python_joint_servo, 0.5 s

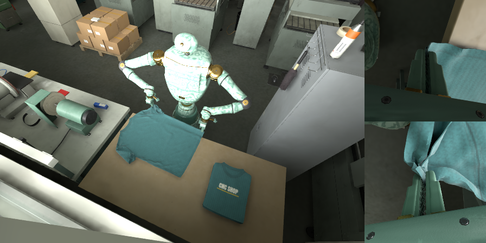R joints 68 67 -108 137 77 -85 13, 240 -262 49, -6 0 -100, 100 -1 -6, 4. L joints 60 66 -96 130 65 -83 10, 327 270 43, 19 2 -98, 98 1 19, 3. Torso joints 366. Base. Camera 1144 385 1283, -55 -21 -81, -38 93 2
right.servo_j([1.181, 1.170, -1.880, 2.394, 1.343, -1.487, 0.234])
right.gripper.move(0.004)
left.servo_j([1.048, 1.143, -1.673, 2.273, 1.128, -1.442, 0.170])
left.gripper.move(0.003)
torso.move(0.366)
base.move(0.000, 0.000, 0.000)

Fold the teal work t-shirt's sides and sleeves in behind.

right.servo_j([1.144, 1.164, -1.891, 2.378, 1.284, -1.458, 0.233])
right.gripper.move(0.006)
left.servo_j([1.023, 1.145, -1.680, 2.274, 1.075, -1.426, 0.184])
left.gripper.move(0.002)
